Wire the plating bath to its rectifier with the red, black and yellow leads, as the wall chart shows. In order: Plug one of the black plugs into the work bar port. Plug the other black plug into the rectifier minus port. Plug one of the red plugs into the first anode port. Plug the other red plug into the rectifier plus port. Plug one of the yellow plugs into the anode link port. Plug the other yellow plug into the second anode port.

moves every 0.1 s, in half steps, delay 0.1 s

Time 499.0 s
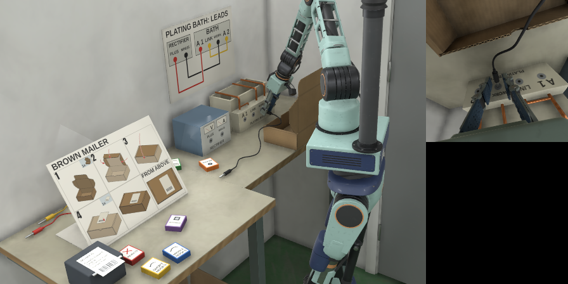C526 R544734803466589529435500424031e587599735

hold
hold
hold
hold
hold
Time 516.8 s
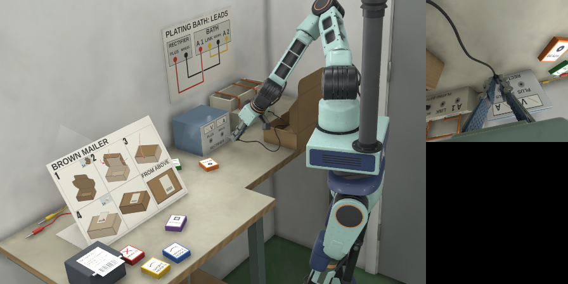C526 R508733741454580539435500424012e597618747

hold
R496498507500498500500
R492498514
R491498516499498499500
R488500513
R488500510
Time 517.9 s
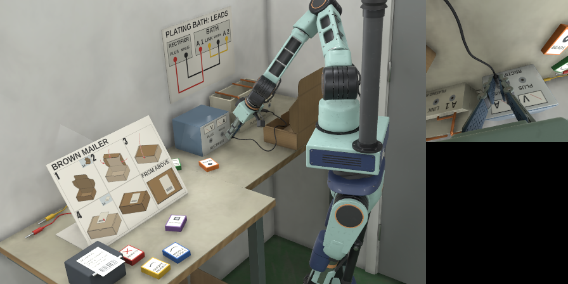C526 R503732747454581538436500423012e594616746

R486498512
R484498515503500503500
R482498516
R485498516503500503500
R481498518
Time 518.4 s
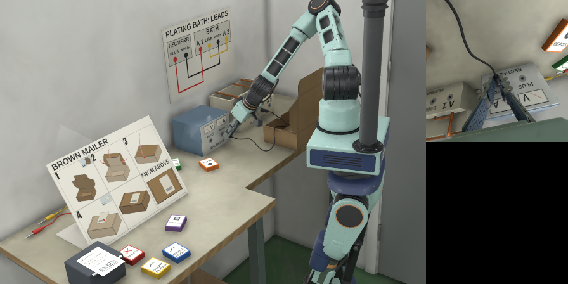C526 R501732748454581538436500423012e593616746

R481498518
R480498519
R486500515
R489500512
R489500512
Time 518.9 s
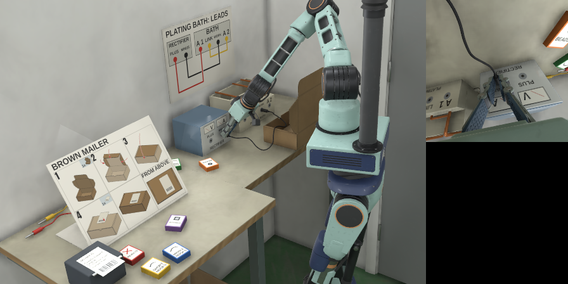C526 R499732750454580538436500423012e592616747

R488500513
hold
R490500510
R495500506501500501500
R497500503
R501502499500500500500
Re504506504
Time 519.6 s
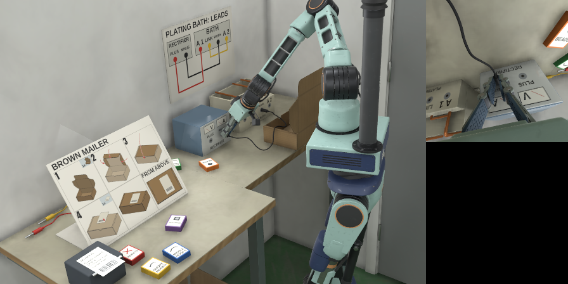C526 R499732750454580538436500423012e592616746

hold
hold
hold
R501502499500500500523
hold
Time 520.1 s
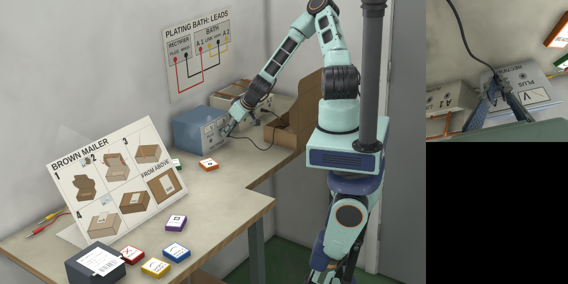C526 R499732750454580538436500423014e592617747

hold
hold
hold
hold
R503492497
R511478491
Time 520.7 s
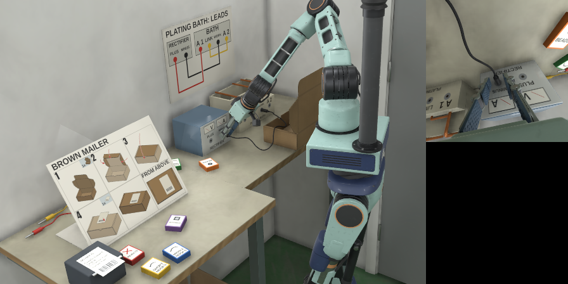C526 R500732750454580538436500423036e592616747

R518460484499504499500
R522440476499508499500e513436460
R522424474499512499500e511420444
R516414474497518497500e503406426
R507412474496518496500e498406414
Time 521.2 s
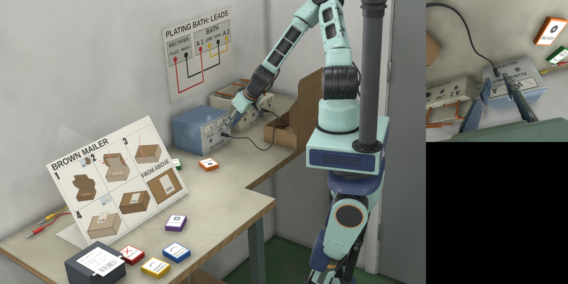C526 R504720745457581540432500427036e595603738

R505418474497516497500e501418414
R505432480499512499500e506436426
R502452486499508499500e506458446
R500474492
R499490499
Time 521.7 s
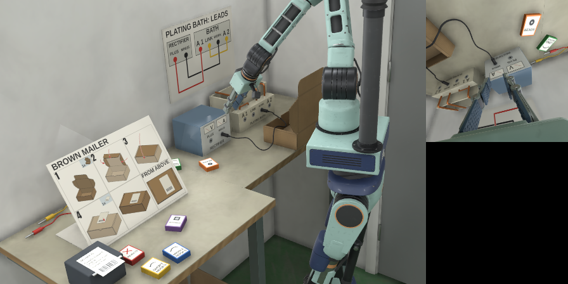C526 R506700739464583544423500437036e596583717

hold
R500500500
hold
R499500499
R490500502497502503500
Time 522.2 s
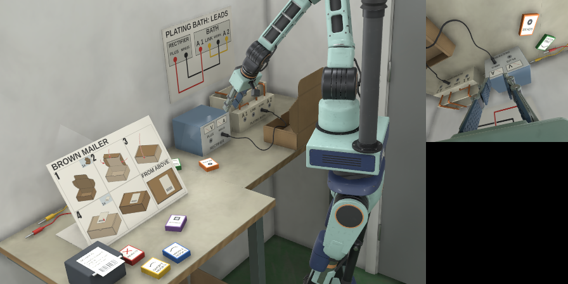C526 R506699739464583544423500437036e596582716

R476498502495504509500e492502503
R460496502492504514500e485502505
R446496499489506517500e479504508
R432496500484506523500e474508511
R419494499480508528500e469508513
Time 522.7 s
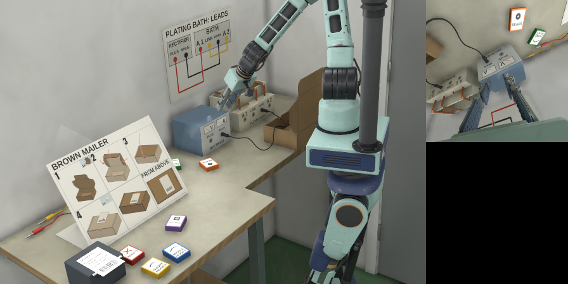C526 R496699739457581540421487441036e591584719

R411492496476508529500e464510513
R402492494473508529500e457512512
R399494491470506529500e451514512
R396496486466506528500e447516511
R399498480461504524500e441518508
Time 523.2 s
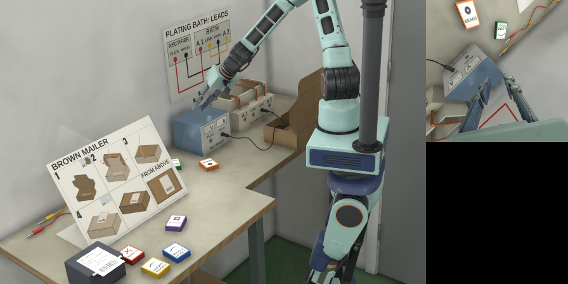C526 R471697738439575524424453454036e578587722

R404502474460504520500e436520504
R414508469458502513500e434520501
R424516465459500506500e432522497
R435520462462500497500e430522490
R449526461463498490500e429522483
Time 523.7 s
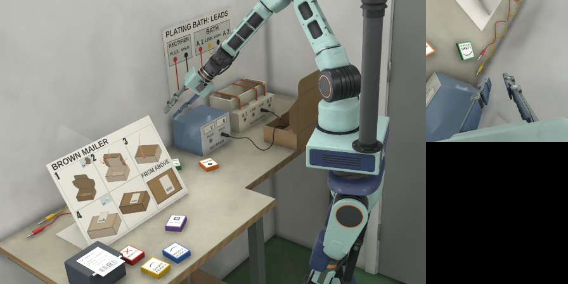C526 R447700730430572498430431479036e559592720

R463532463467500480500e428522475
R475532466471502473500e429520467
R490532469476504467500e430518460
R500528476483506462500e436516454
R508524486491510459500e440516450
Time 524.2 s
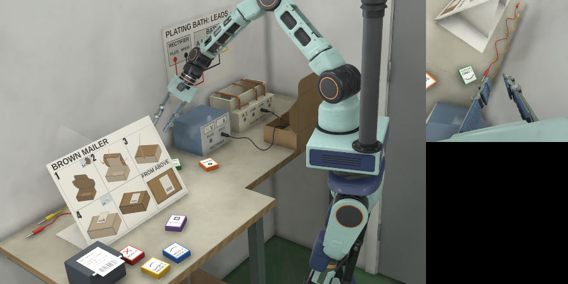C526 R440708721448582477416446498036e540597711

R514518494497512459500
R517510499504514460500
R520502505510516463500
R517492508513518466500
R517486511514518470500
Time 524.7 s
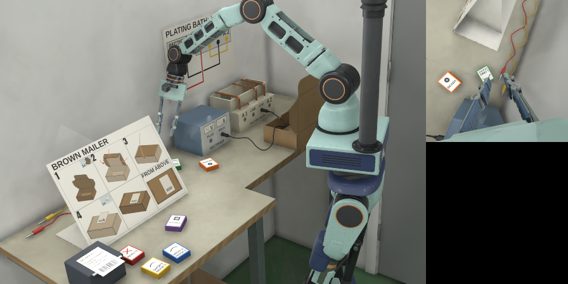C526 R444711721479596483402480510036e527601698

R513482512516516474500
R510482510516516480500
R507482507514514485500
R506484505511510488500
R503490506507506493500
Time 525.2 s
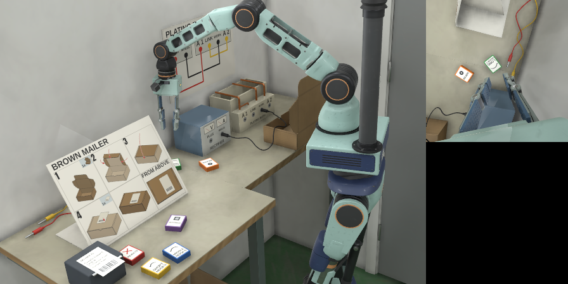C526 R447706724497600498403498522036e522603689

R503496503504502496500
hold
hold
hold
R490512496501506501500
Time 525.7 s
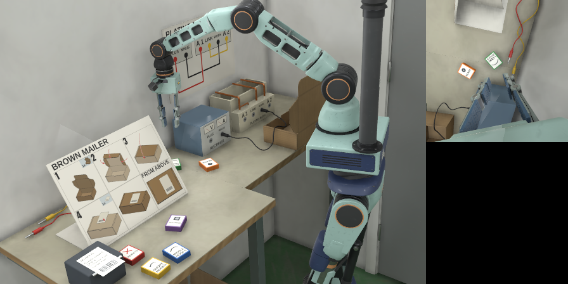C526 R448705724500600500403500524036e522603689

R478524491503512503500
R470538486503518503500
R464544486506526503500
R460554482507530504500
R457558479509532505500
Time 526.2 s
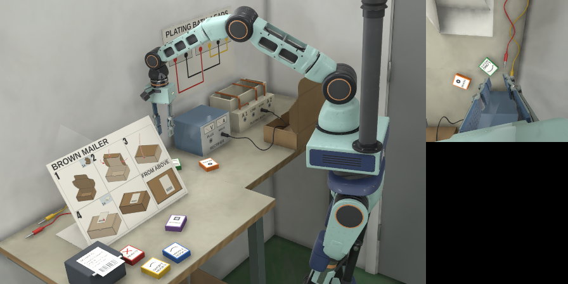C526 R441714722499600504408498540036e517609686

R457560479510532504500
R457558482510532504500
R455560483509530502500
R457556485506524503500
R466544490504516501500
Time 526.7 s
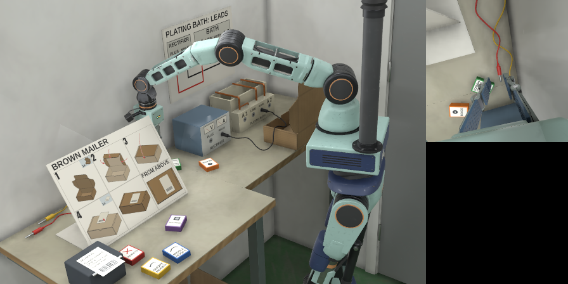C526 R428732716500599513425491565036e505630679

R476528494503510503500
R487514496
R494506497501502501500
hold
hold
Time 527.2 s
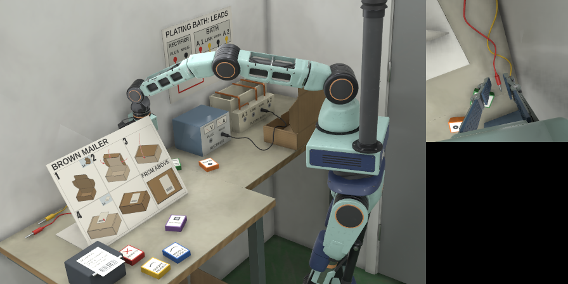C526 R425736715500599515428490569036e503637678

hold
hold
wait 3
R503512506500500500497
R507524510500502500495
R507530510
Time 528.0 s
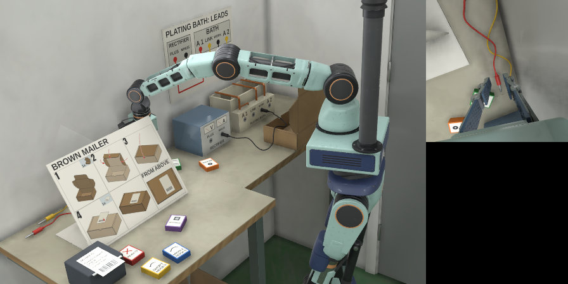C526 R425736716500599515428489569033e503637679

R505524507
R503522508
R502520507
R502512504
R501506501
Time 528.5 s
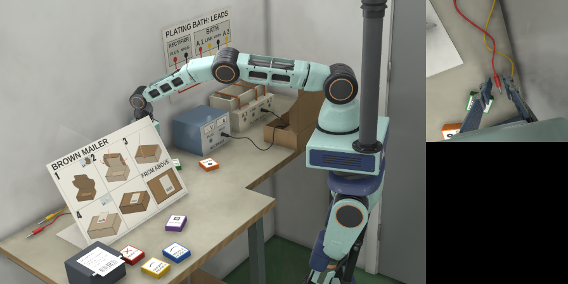C526 R426743718500599515429490569031e503640680

hold
hold
R500506500500500500470
hold
hold
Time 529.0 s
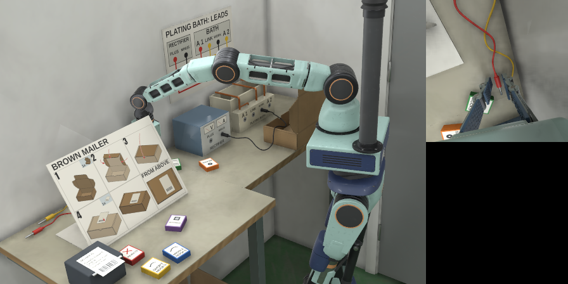C526 R427744718500599514429490569020e503640680

hold
hold
hold
R500492503
R501474501
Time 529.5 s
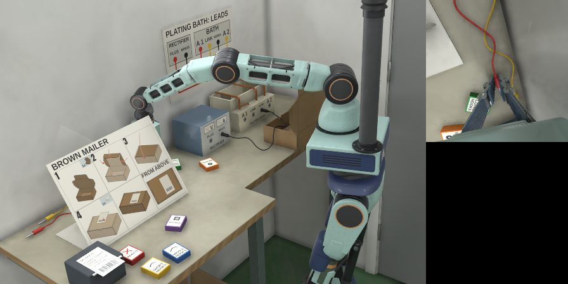C526 R427743718500599515429489569012e503640680

R506452497
R517436488
R528426482497498500500
R539418473496496502500
R547412470496496502500
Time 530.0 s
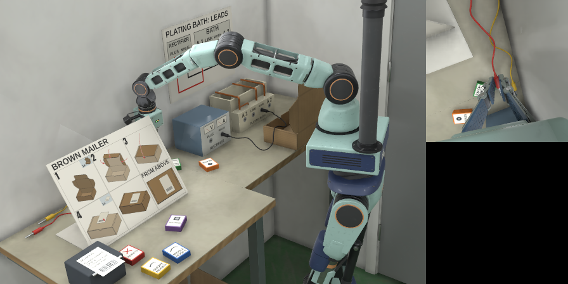C526 R431729715498599514428489569012e506626677

R554412465497496500500
R564426461497494500500
R576448456497494500500
R586474451496492499500
R590496450496490499500
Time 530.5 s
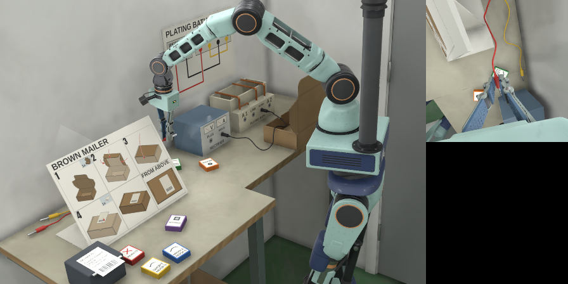C526 R450709703494599510424489564012e525595668

R590518450494488500500
R589532451494488500500
R586540454494488500500
R586544454494486500500
R589544460496486502500
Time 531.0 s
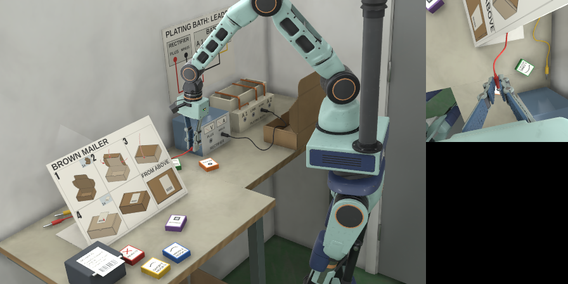C526 R474718690492600505417490556012e537584666

R594542469496486502500
R591536486496482499500
R585528505497476497500
R570518521498470496500
R559510533501464496500
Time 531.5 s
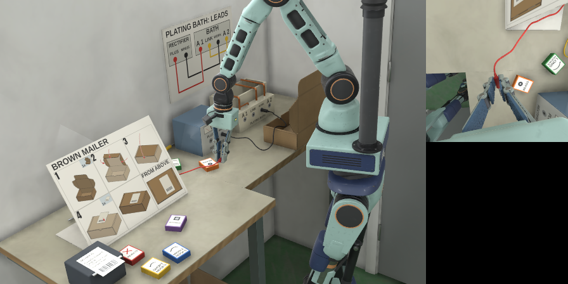C526 R497726688491600501408491538012e545580672

R546500545501462496500
R538494554504462496500
R534492561504464496500
R534488569504464496500
R534482581504464496500
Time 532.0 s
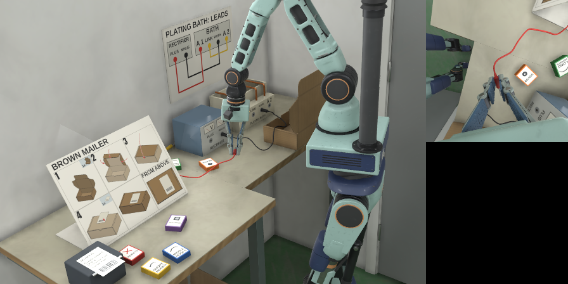C526 R508725702494600500400494504012e551578683

R536478593504466498500e537492548
R534474599506468497500e537494545
R531472602506468497500e535496535
R528470599507468498500e531498529
R527470601508466500500
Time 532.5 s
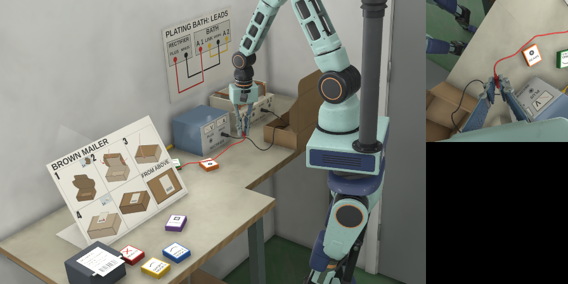C526 R517718728495600502404496473012e561576694

R527476604508464500500
R527486604507464498500
R527500601507468498500
R526518592507472498500
R524532583506472500500
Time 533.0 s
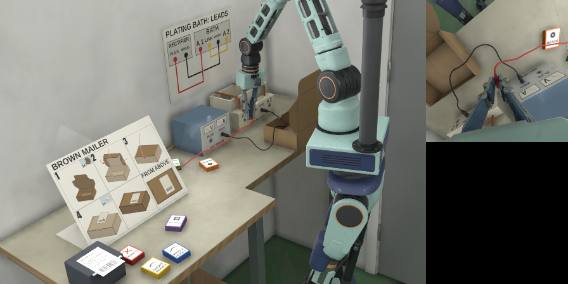C526 R524716754494600505417498444012e566580706

R523544576506472500500
R521552566504472501500
R521558557503474500500
R517554543503480500500
R511542529503486500500
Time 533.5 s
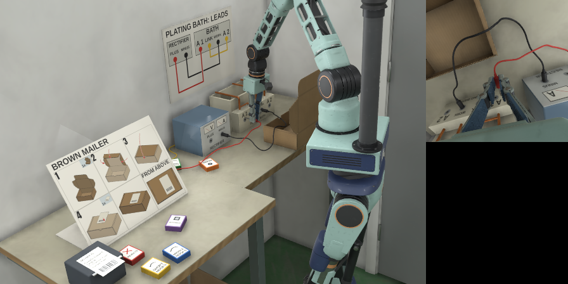C526 R529728770492600505432499427012e567588720

R506524517503492500500
R503510508
R503504503
hold
hold
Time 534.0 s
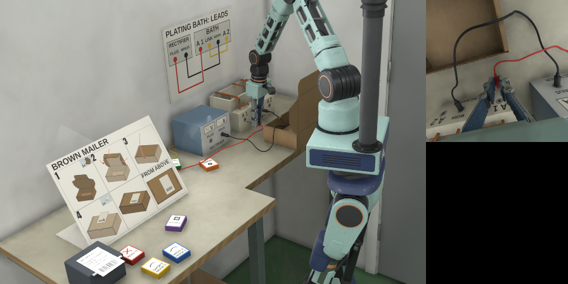C526 R531733773492599506435500424012e567593725

hold
hold
hold
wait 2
R499500510500498500500
R498498520
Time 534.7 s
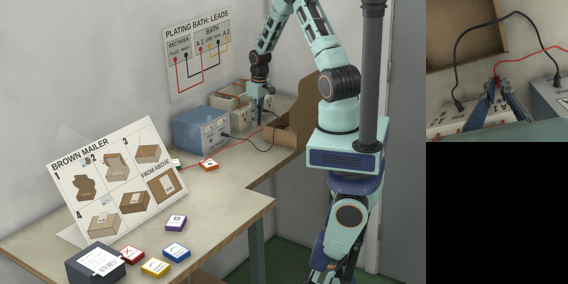C526 R531733774492599506436500423012e567593726

R497498521500498500500
R495500517500498500500
R492500512
R490500510
R489500509
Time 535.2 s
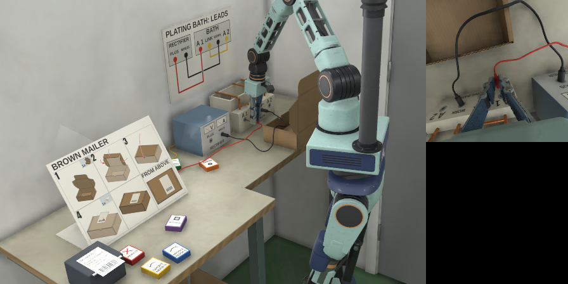C526 R529733778492599506437500423012e567595728

R489500509
R488500510
R488498510501500501500
R485498511
R482496513503498503500
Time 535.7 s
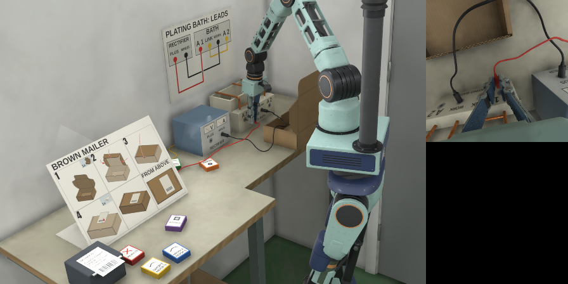C526 R527733780492600506436500423012e565597729

R481496515504498504500
R481496515
R478496518
R477496519
R475496521
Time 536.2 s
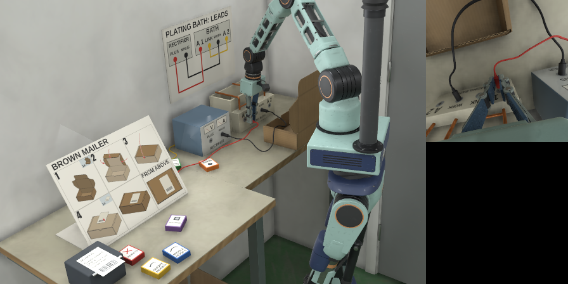C526 R526733781493600505436500423012e565598729

R475496521
R478496518
R481496515
hold
hold
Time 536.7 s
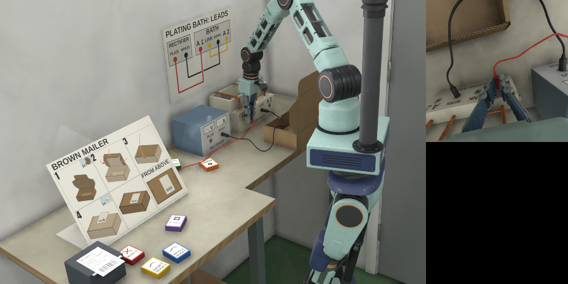C526 R524733783493600506437500423012e564599730

R489498509
R492500506503498503500
R496500502501500501500
R501500499
R501502499500498500500
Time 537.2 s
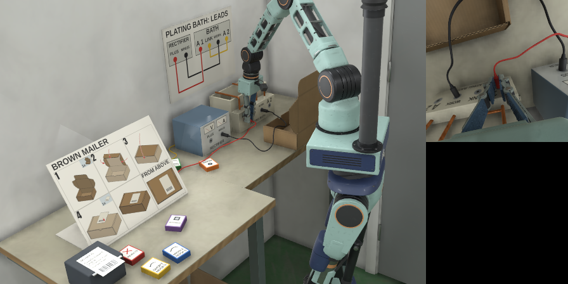C526 R524733783492599507436500423012e564598729

hold
hold
R500502497500500500523
hold
R501500499
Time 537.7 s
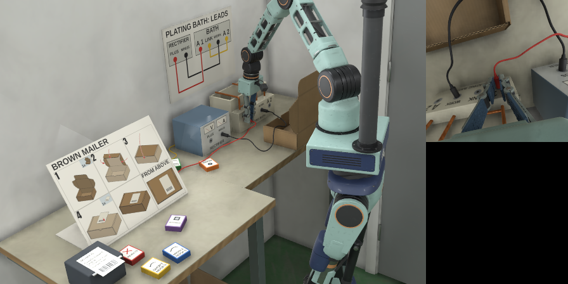C526 R524733782492599506436500423022e564598729

hold
hold
hold
R499498499
R498486493500498500500
R492472482501496501500
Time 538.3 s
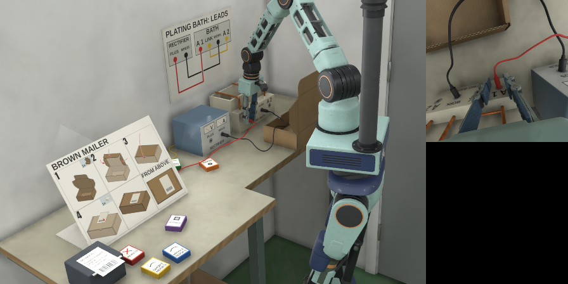C526 R524733782492599506437500423036e564597729

R477466457502492504500
R462470432503486506500
R454474417505482507500
R448474409505480507500
R447478407505480507500
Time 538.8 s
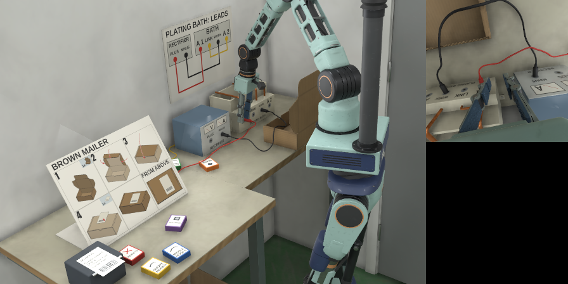C526 R517725769487599508445500417036e564590720

R445484406503478508500
R445488409503476511500
R443490409503476511500
R441492410503476511500
R440494409503474514500
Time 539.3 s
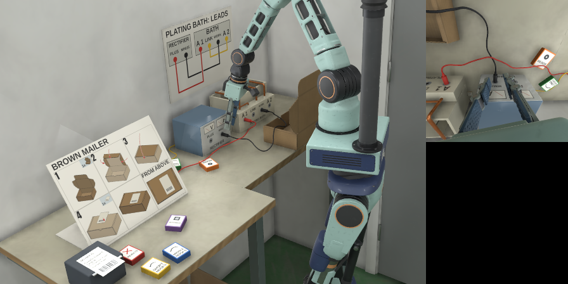C526 R500720742476597509465500406036e561582707

R441494410503474514500
R441494410501476514500
R441496413501478514500
R444496419501478514500
R447498421501476514500
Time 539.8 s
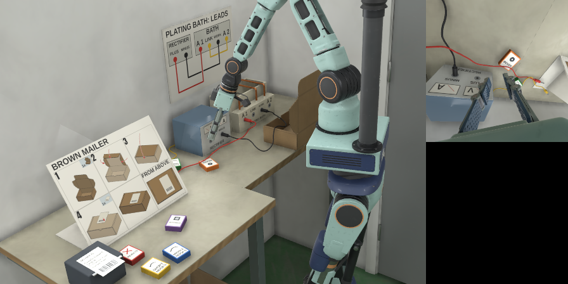C526 R484719719462593505487500401036e557581701

R452498431499476516500
R464498448499482513500
R479498467499490507500
R488500481500494503500
R494500492
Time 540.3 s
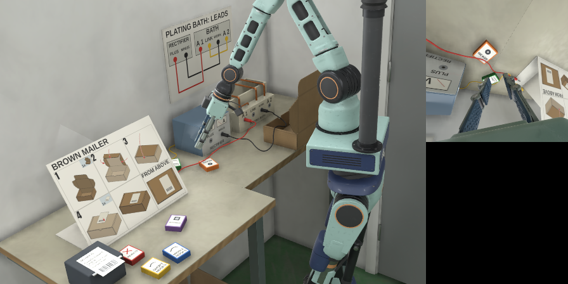C526 R475718704453588499502500400036e555582702

hold
hold
hold
hold
hold
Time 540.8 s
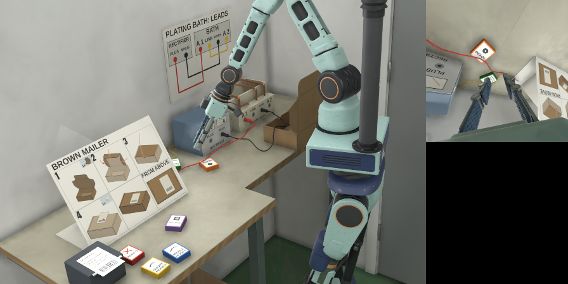C526 R474718704453588499503500400036e555582702

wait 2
R487506488499494501500
R472514477500486503500
R459520470500478503500
R452522464499470504500
R450522465499466504500
